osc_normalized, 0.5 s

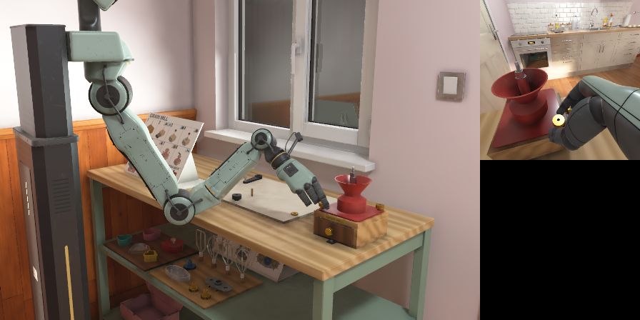R 578 -399 104, 55 -24 -80, -39 -92 0, 17, tips 20 31 148, 21 80 150, 9 54 76, -13 52 67. Base. Camera -444 -1419 573, 56 80 -23, 82 -57 0

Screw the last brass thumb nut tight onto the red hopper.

[-0.063, 0.122, 0.000, 0.003, 0.014, -0.003, 0.72, -0.001, 0.006, 0.000, -0.003, -0.001, -0.002, 0.000, -0.006, 0.044, 0.000, -0.013, 0.036, 0.000, 0.000, -0.001]
